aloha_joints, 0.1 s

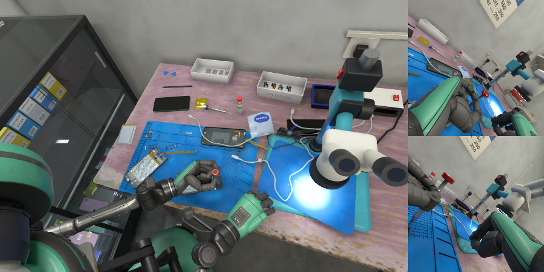R joints 24 21 -62 106 -42 -53 67, 494 46 50, 61 10 -79, 76 24 61, 0, tips 13 40 123, 21 48 125, 4 50 125, -12 51 122, -28 53 109. L joints -30 3 -5 121 123 0 -38, 428 147 82, 73 -67 -12, -68 -74 1, 0, tips 19 -38 105, 19 -55 107, 7 -45 63, -10 -43 56, -22 -41 51. Torso joints 246. Camera 362 -77 694, 13 52 -84, 88 -45 -15
[-0.525, 0.050, -0.080, 2.119, 2.153, 0.000, -0.657, 0.00, 0.019, -0.038, 0.105, 0.019, -0.055, 0.107, 0.007, -0.045, 0.063, -0.010, -0.043, 0.056, -0.022, -0.041, 0.051, 0.421, 0.362, -1.076, 1.847, -0.727, -0.931, 1.171, 0.00, 0.013, 0.040, 0.123, 0.021, 0.048, 0.125, 0.004, 0.050, 0.125, -0.012, 0.051, 0.122, -0.028, 0.053, 0.109, 0.246]

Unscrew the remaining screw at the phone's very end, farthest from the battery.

[-0.530, -0.024, -0.063, 2.109, 2.125, -0.022, -0.683, 0.00, 0.020, -0.053, 0.097, 0.022, -0.040, 0.097, 0.007, -0.045, 0.063, -0.011, -0.043, 0.056, -0.021, -0.041, 0.052, 0.422, 0.361, -1.075, 1.845, -0.726, -0.931, 1.171, 0.00, 0.015, 0.042, 0.123, 0.022, 0.051, 0.125, 0.004, 0.050, 0.125, -0.012, 0.051, 0.122, -0.028, 0.053, 0.109, 0.245]
